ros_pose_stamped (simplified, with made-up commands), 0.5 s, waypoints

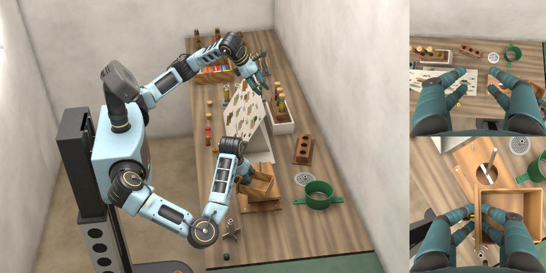R 457 -29 970, 17 30 -94, 87 -49 1, 6, tips 19 -11 130, 19 11 130, -19 11 130, -19 -11 130. L 569 228 1203, 50 2 -87, 5 -100 0, 39, tips 19 27 131, 19 -28 131, -19 -27 131, -19 27 131. Base. Camera 328 -1355 2175, 0 80 -60, 99 -6 -8
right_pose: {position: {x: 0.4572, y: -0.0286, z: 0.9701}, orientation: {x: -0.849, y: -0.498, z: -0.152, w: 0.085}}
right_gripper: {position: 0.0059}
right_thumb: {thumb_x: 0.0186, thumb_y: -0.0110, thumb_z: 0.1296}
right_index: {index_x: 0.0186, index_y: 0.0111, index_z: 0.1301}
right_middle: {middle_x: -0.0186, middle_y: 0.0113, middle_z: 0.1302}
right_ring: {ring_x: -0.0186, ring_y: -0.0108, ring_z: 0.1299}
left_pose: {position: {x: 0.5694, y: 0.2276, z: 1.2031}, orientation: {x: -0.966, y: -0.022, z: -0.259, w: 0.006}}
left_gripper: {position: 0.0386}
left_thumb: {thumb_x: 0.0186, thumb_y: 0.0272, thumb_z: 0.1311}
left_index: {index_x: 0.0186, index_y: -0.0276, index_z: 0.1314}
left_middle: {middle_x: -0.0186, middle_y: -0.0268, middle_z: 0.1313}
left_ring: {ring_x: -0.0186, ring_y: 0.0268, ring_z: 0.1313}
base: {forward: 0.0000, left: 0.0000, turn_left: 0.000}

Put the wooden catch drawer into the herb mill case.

right_pose: {position: {x: 0.3846, y: 0.0305, z: 0.9538}, orientation: {x: -0.728, y: -0.664, z: -0.127, w: 0.116}}
right_gripper: {position: 0.0000}
right_thumb: {thumb_x: 0.0186, thumb_y: 0.0035, thumb_z: 0.1226}
right_index: {index_x: 0.0186, index_y: -0.0138, index_z: 0.1161}
right_middle: {middle_x: -0.0186, middle_y: -0.0138, middle_z: 0.1161}
right_ring: {ring_x: -0.0186, ring_y: 0.0130, ring_z: 0.1161}
left_pose: {position: {x: 0.5692, y: 0.2275, z: 1.2031}, orientation: {x: -0.966, y: -0.022, z: -0.259, w: 0.007}}
left_thumb: {thumb_x: 0.0186, thumb_y: 0.0271, thumb_z: 0.1306}
left_index: {index_x: 0.0186, index_y: -0.0280, index_z: 0.1313}
